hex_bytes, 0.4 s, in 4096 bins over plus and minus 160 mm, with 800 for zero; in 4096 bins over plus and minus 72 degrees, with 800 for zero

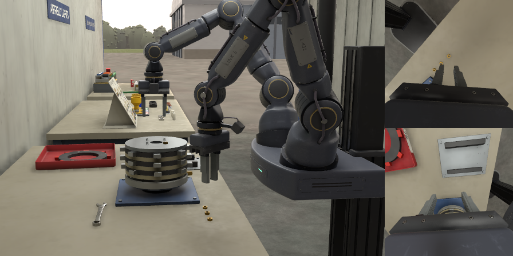R -140 247 1665, 0 100 0, 99 0 10, 62. L 47 346 1178, 0 100 0, -68 0 -73, 24. Base. Camera 1289, 0 18 98, 100 0 0

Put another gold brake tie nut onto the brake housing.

8008008008008008006F5814808BB480E80763AC80800800800
